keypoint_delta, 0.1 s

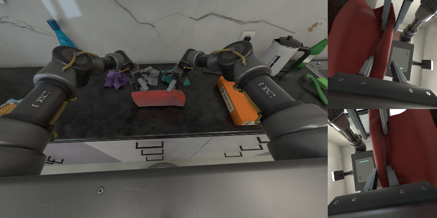R 26 402 371, -45 6 -89, -1 100 7, 26. L -87 402 373, 54 7 -84, 1 -100 -8, 48. Base. Head -3 56. Camera 518, 0 83 56, 100 0 0

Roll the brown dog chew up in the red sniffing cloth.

R500500500500504500500495500 L484491505501508498499516507 B500500500
